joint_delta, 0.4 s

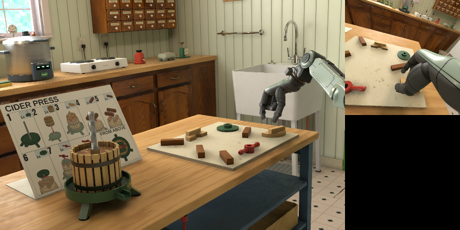R joints 104 0 109 30 -79 -15, 106 -474 103, 32 4 -95, 18 -98 2, 24, tips 20 26 148, 19 86 150, 8 52 90, -13 48 80. Torso joints 703. Base. Camera 967 839 482, -33 -92 -23, -94 35 -5

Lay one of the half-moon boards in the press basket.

R575562408523484425499t500500500i501500500m500500501r500501500
